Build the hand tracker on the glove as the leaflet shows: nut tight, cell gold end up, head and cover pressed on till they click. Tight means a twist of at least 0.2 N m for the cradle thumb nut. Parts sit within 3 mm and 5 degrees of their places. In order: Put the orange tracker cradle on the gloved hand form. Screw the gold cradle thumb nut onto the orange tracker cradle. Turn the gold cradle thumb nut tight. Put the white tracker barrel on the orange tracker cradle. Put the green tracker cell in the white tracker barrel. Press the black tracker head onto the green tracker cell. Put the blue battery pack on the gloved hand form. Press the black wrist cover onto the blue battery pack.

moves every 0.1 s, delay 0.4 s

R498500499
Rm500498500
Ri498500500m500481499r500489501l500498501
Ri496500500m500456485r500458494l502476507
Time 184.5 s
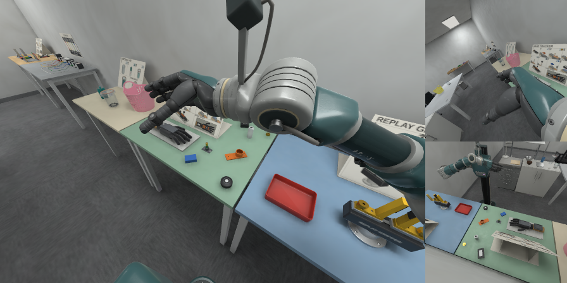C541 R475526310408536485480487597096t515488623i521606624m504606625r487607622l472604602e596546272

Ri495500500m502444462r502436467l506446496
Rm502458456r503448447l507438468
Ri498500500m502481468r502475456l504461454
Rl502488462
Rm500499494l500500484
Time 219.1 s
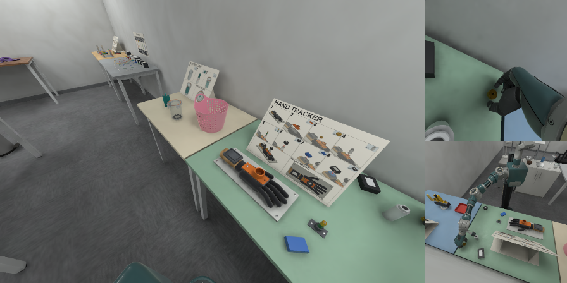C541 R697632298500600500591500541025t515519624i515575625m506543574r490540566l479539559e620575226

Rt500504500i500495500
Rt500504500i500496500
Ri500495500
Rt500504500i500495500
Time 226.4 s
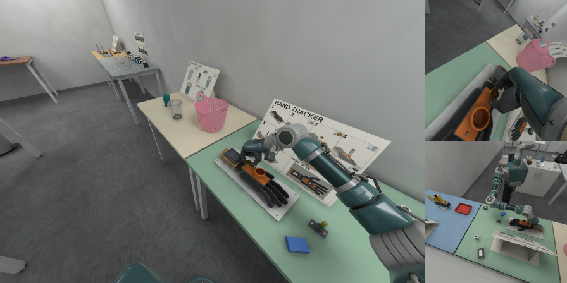C541 R543613349499600500425500566010t515529624i515563625m507545563r490543556l478542550e599579264

R499503499
R498503500
R498503500
R498503499
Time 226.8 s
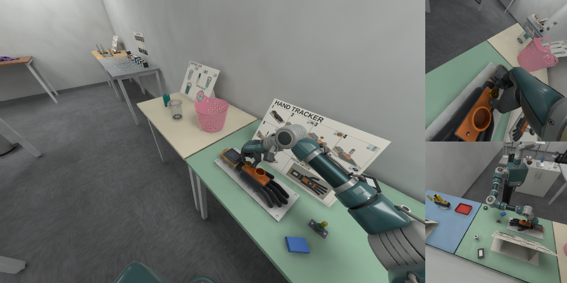C541 R543614349500600499425500566010t515529624i515563625m507545563r490543556l478542550e599579264

R499499499
hold
hold
hold
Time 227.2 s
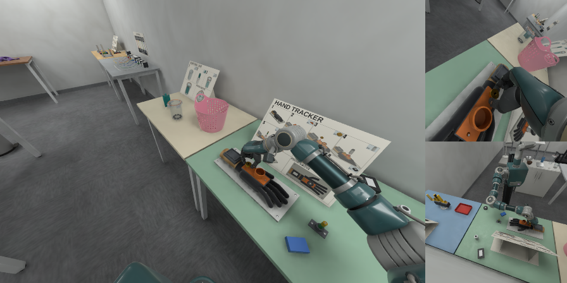C541 R542615349500600500425500566010t515529624i515563625m507545563r490543556l478542550e598580264

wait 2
R498500499500520500500e501507495
R498500499500540500500
R498500499501551500500
R498500500501553499500t504514496
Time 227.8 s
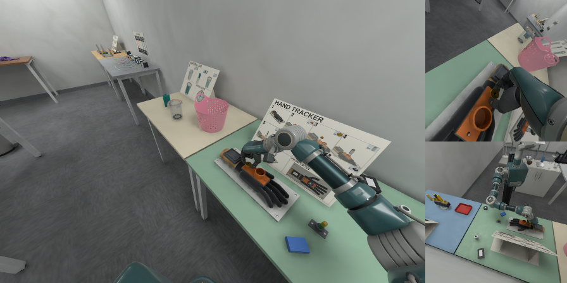C541 R543615349500600500425500566010t515529624i515564625m507545563r490543556l478542550e599580264

R498500501500555499500
R498500501500556499500t504513497i502488497
R498499500501543499500t501506499i500495499
R498499500501524499500t499500500i500501500
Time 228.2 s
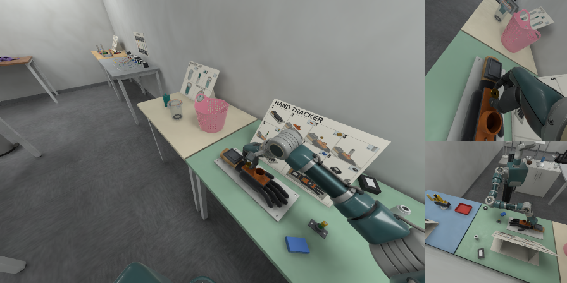C541 R543615349500600500477500597010t514529624i515564625m507545563r490543556l478542550e599583262

R498500500500509500500t500499500i500501500
Rt500499500i500502500
R499500500500501499500t501498500i500502500
Rt501498500i500503500
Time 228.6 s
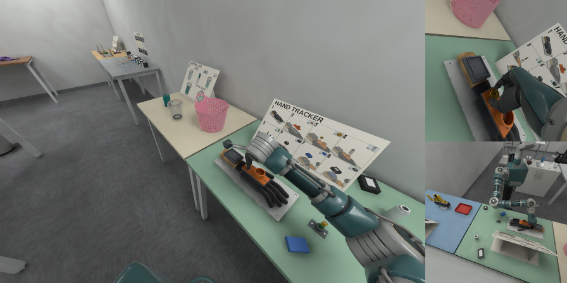C541 R543615349500600500532500595011t514529624i515564625m507545563r490543556l478542550e592585267

Ri500502500
hold
Rm500499505r500498504l500498504
R502499498t501499500m500498507r500499503l500499503
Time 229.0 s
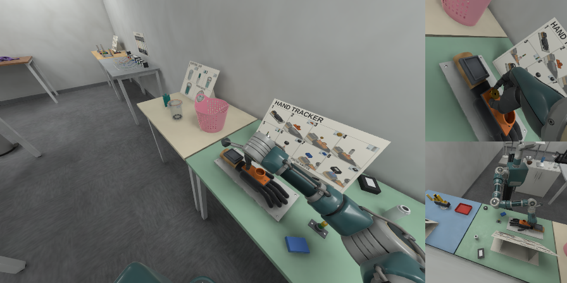C541 R543615349500600500536500593015t514526624i515567625m507545563r490543556l478542550e591586269

R511498494500500501500i500501500m500499509r500498507l501498506
R517497494l501499503
R510498505m500500502r500500504l500500502
R496499514m499500502r500500502l500500502
R488499512r500500502
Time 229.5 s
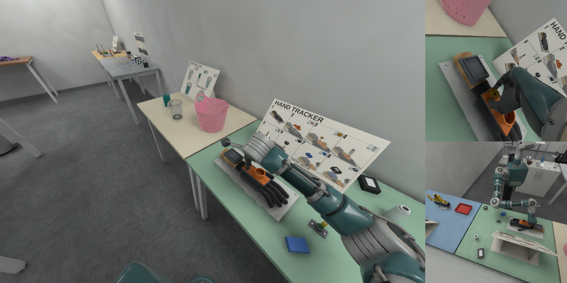C541 R543615349500600500536500593016t514525624i515568625m507543567r490541559l478540553e591586268

R487499504
R488499502t506504500m500501501r500500502l500500502
R488500505t507505500
R491500508t508507500
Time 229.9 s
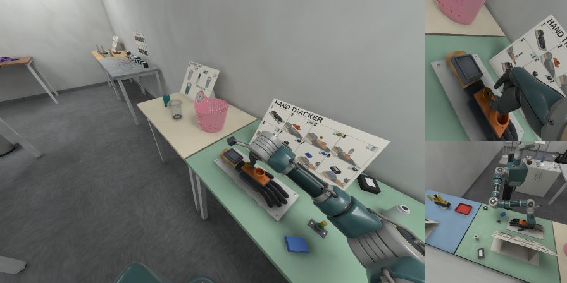C541 R547615350499600500536501593017t514524624i515569625m507543572r490541564l478540556e592585268

R491499507t508509499
R487499499t506511499
R485499490t503510498
R492500481t498501500
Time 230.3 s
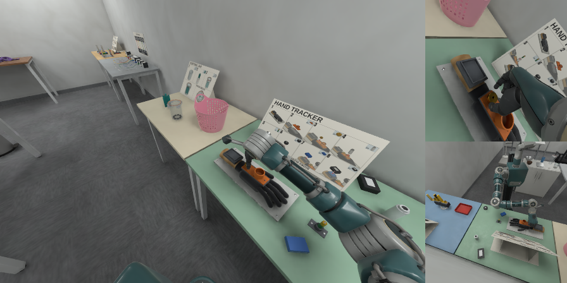C541 R542615352499600499536501593023t512518625i515570625m506543574r490541566l478540559e589585271

R502500480t496497500l501499500e511501491
R509501487m500500501
R510500495
R511500497
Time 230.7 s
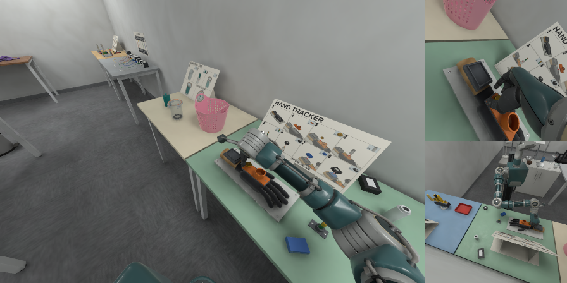C541 R538614351499600500536500593013t519529624i515570625m506544574r490541566l478540559e588586271

R510500494i499496499
R507500492i499494499
R506500493i499492499
R511500500i500491499
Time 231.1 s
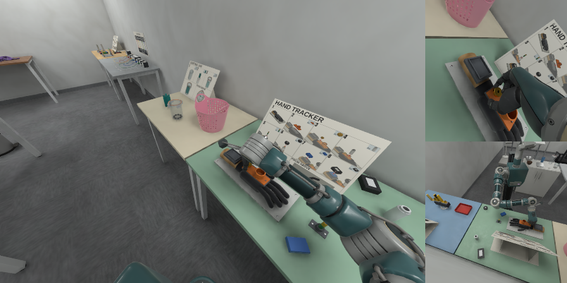C541 R540614347499600500536500593018t515525624i516573626m506544574r490541566l479539559e591586268

R513500509i500491499
R506500517
R494500519i500501500
R488500512i500503500
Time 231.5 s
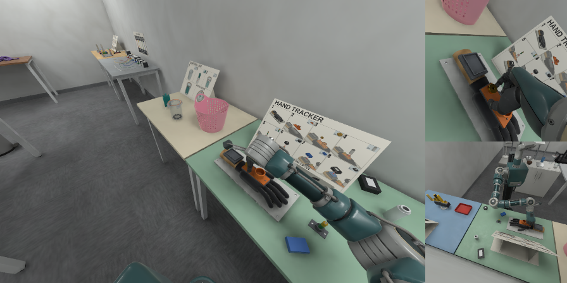C541 R544614345499600500536500593018t515525624i514573626m506544574r490541566l479539559e594586265

R488499504
R488499503t505504500
R489500505t507505500
R491500508t508506500
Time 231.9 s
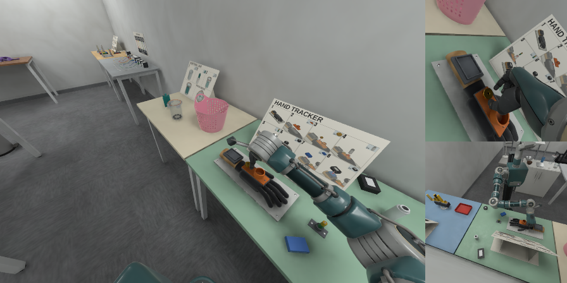C541 R546614350499600499536501593016t514524624i515566625m506543574r490541566l479539559e592585268

R492500507t508509500
R487499500t505510499
R485499490t502510499
R491499481t498502499e505502495
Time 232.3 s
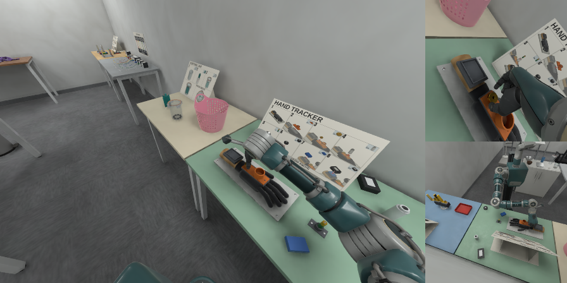C541 R543614352499600499536501593023t511519625i515569625m506544575r490541566l479539559e589585270

R502500480t497498500
R510500487t497496500
R510500495
R511500497t499498500
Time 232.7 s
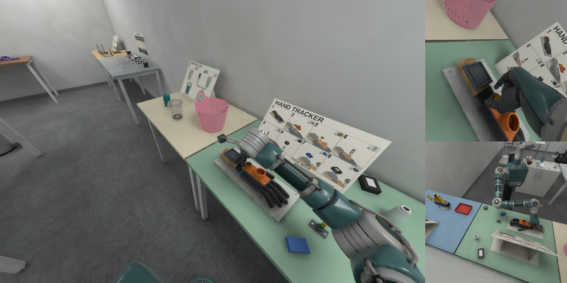C541 R539614352499600500536501593014t519527624i515569625m506544575r490541566l479539559e587586271

R509500494i499496500
R506501491i499495499
R506501492i500493499
R511501500i500491499
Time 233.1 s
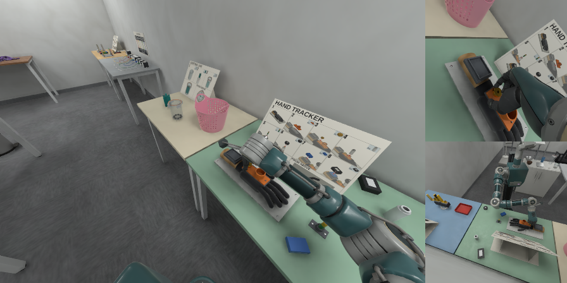C541 R541614347499600500536500593018t516525624i515573626m506544575r490541566l479539559e592586267

R514500509i501491499
R506500518
R495500519i500501500
R488500512
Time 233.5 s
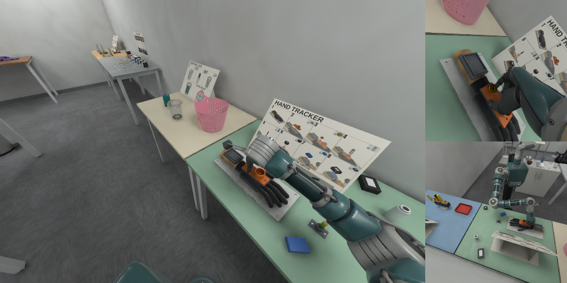C541 R544614345499600500537500593019t516524624i514574626m506544575r490541566l479539559e593586266

R488499504i500503500
R488499503t505504500
R488499505t506505500i500501500
R491499508t507507500
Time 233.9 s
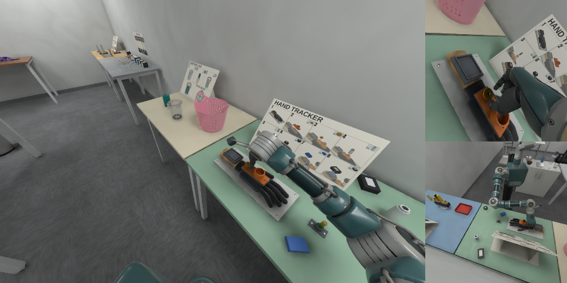C541 R547615350499600499536501593017t514523624i515566625m506543574r490541566l479539559e592586267

R492500507t507509500
R487499499t505511499e495498505
R484499492t502510499e495499504
R487499492t499503499
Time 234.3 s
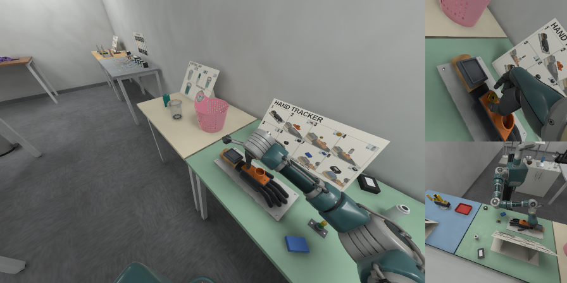C541 R542615352499600499536501593023t513518625i515569625m506544575r490541566l479539559e588585271

Rt497498500
Rt497496500
hold
hold
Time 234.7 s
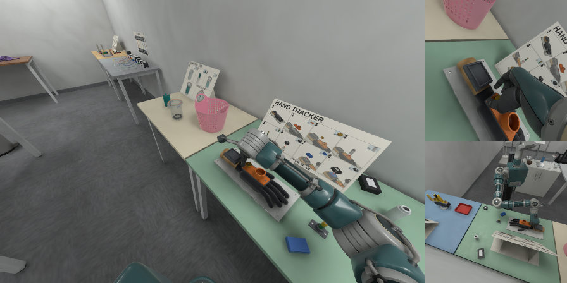C541 R538614352499600500536500593014t518528624i515569625m506544575r490541566l479539559e587585272

R501500493
R505500484
R509500484
R510499492
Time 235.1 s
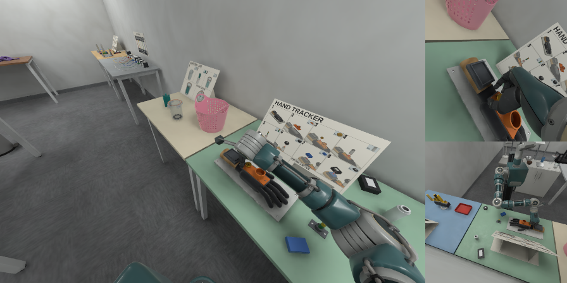C541 R537615351499600500537500593016t516525624i515569625m506544575r490541566l479539559e587585272

R510500497
R511500496
R509501492i499495499
R506501491
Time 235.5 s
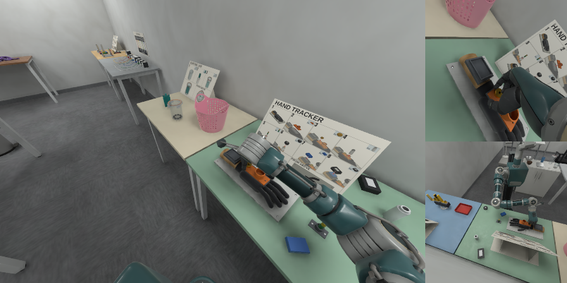C541 R539615347499600500536500593017t515525624i516570625m506544575r490541566l479539559e590586269

R508501496i500492499
R513500504i500491499
R511500514i501491499
R500499520i500498500
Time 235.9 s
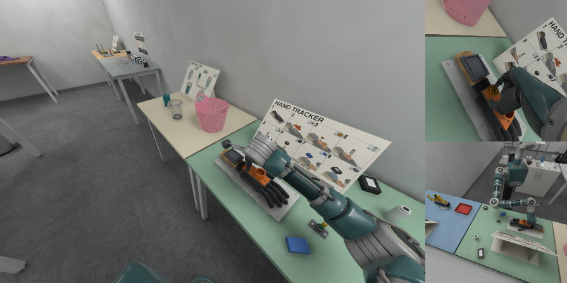C541 R543615345499600500536500593019t515525624i515575626m506544575r490541566l479539559e593587266

R490500516i500502500
R488500507
R488499502i500503500
R488500504t506504500e494497507
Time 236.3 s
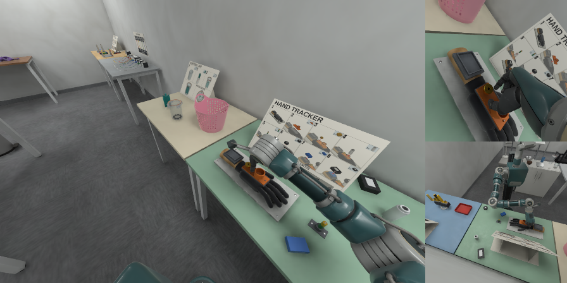C541 R548615347499600500537500593015t515524624i515566625m506543574r490541566l479539559e594586265

R489500507t507505500
R492500508t508508500
R489499503t507510499
R484499495t504511499
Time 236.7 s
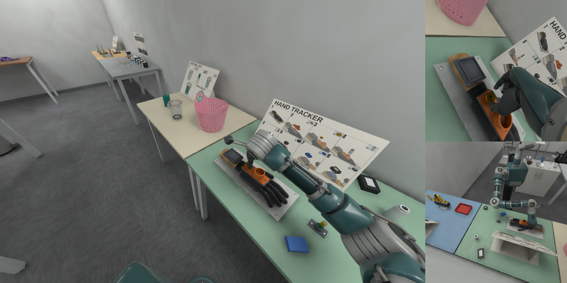C541 R544615351499600499536501593021t510520624i515569625m506544575r490541566l479539559e590585270

R488500485t501507499
R498500479t497499500
R507500483t496497500
R510500492t497496500
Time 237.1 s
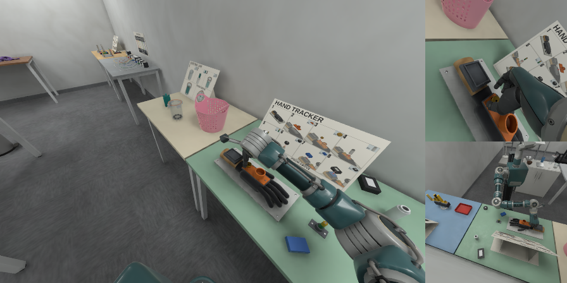C541 R541615353499600500536501593019t518522625i515569625m506544575r490541566l479539559e588585271

R510500497
R510500495i499497500
R508500492i499496500
R506501491i499494500
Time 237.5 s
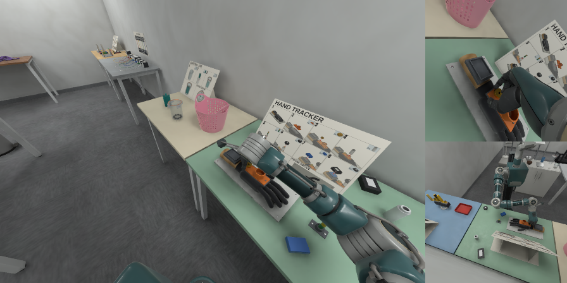C541 R539614347499600501536500593016t516526624i516571625m506544575r490541566l479539559e590587269

R508501496i500491499
R514501504i500490499
R511500514i501491499
R500499520i500498499
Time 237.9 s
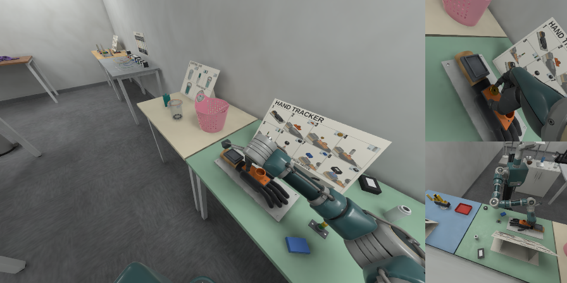C541 R543614346499600500536500593020t516525624i515575626m506544575r490541566l479539559e592587266

R489500516i500502500e489494514
R488500507i500504500
R488499503
R488500504t506505500
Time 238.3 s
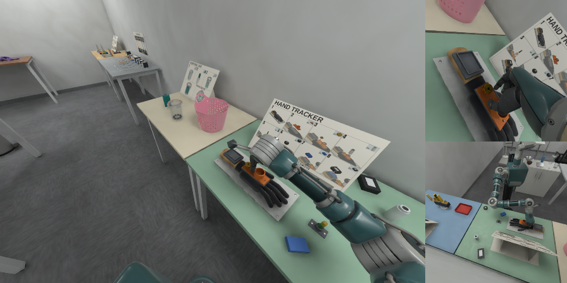C541 R547615348499600500536500593015t516524624i515566625m506543574r490541566l479539559e593586267

R489500507t507506500
R492500508t507509500
R490500503t506511499
R485500494t503511499
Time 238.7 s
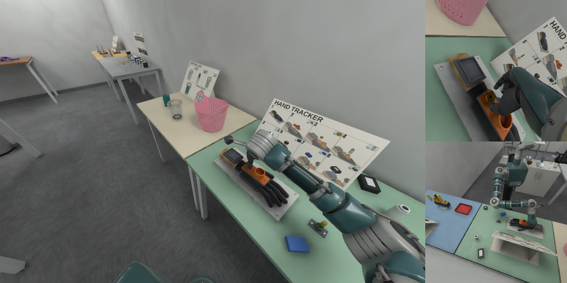C541 R544614351499600500536501593021t510520624i515569625m506544575r490541566l479539559e591585269

R488500485t501508499
R497499479t498499500
R507499483t497496500
R510500492
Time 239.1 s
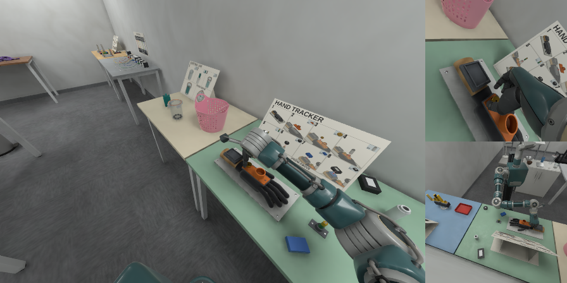C541 R541615353499600500536501593019t518522625i515569625m506544575r490541566l479539559e588585271

R510501497t498497500
R510501495i499497500
R508500492i499496500
R506500491i499494499
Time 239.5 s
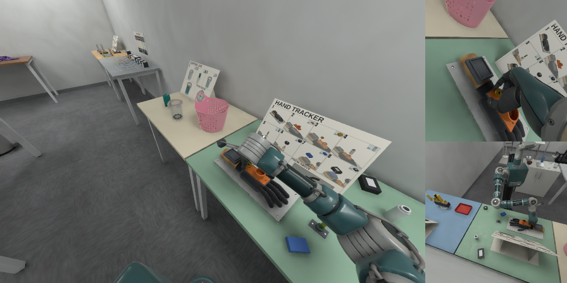C541 R539614347499600500536500593015t517527624i516570625m506544575r490541566l479539559e590586269

R508501496i500492499
R514501505i500490499
R511500514i501491499
R500499520i500498499
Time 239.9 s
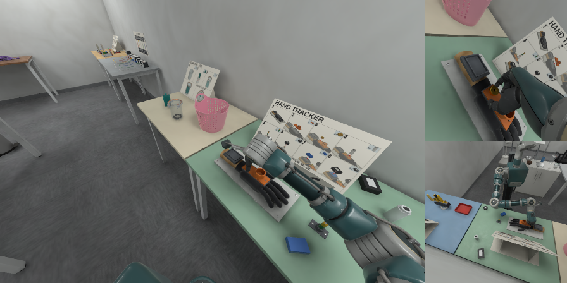C541 R543614345499600500537500593020t515524624i515575626m506544575r490541566l479539559e593587266

R489500516i500502500e489494513
R487500507i500504500
R488499502t504503500
R488500503t506505500
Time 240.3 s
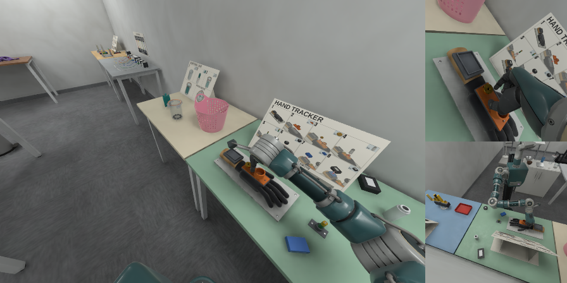C541 R547615348499600500536501593015t515524624i515566625m506543574r490541566l479539559e593586267

R490500507t508506500
R492500508t508508500
R490499503t507510499
R484499495t503511499
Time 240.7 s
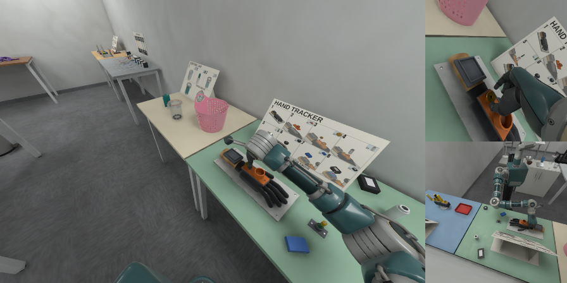C541 R544615351499600500536501593021t510520624i515569625m506544575r490541566l479539559e590585270

R485499492
R490499494t498499500
Rt497496500
R499500499t497496500
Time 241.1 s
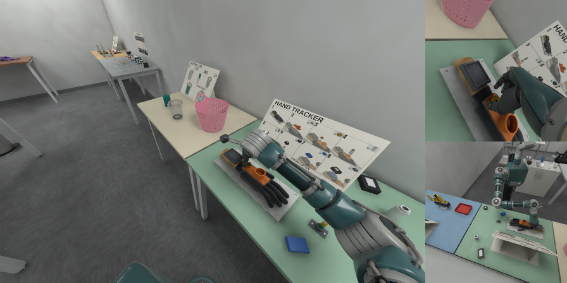C541 R540615353499600500536501593016t518525624i515569625m506544575r490541566l479539559e587585271

hold
Rt499499500
hold
R502500493
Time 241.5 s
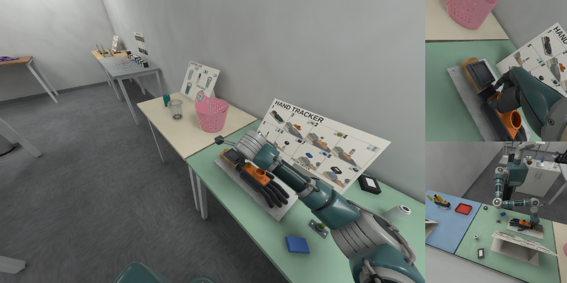C541 R537615351499600500537500593015t517526624i515569625m506544575r490541566l479539559e587586272

R506500485
R509500485
R509500492
R510501497i499499500
R510501495i499497500
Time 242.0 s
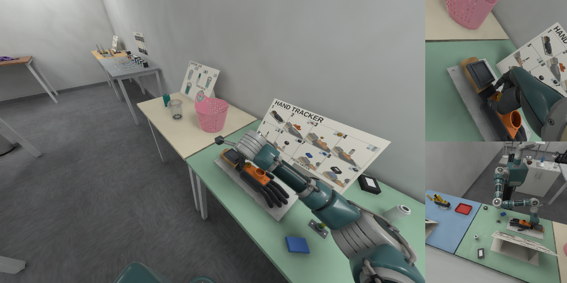C541 R537615350499600500536500593017t516525624i515569625m506544575r490541566l479539559e587586271

R508500492i499496500
R505500491i499494499
R508501496i500492499
R514501504i501490499
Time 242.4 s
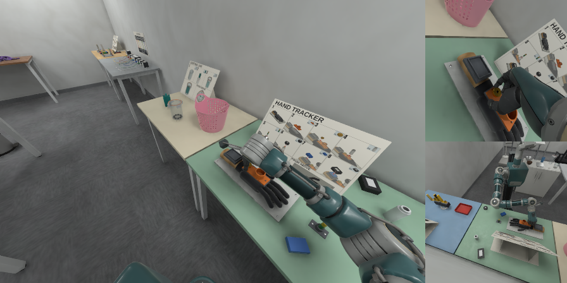C541 R542615347499600500536500593019t516525624i515573626m506544575r490541566l479539559e592587267

R511500513i501491499
R500499520i500498500e493493511
R490500517i500502500
R488500508i500504500
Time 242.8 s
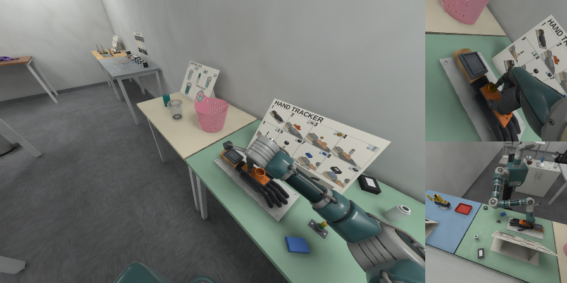C541 R545615345499600500536500593018t515524624i514571625m506543574r490541566l479539559e594587265

R488500502
R488500503t506505500
R489500506t507506500
R492500508t508508500
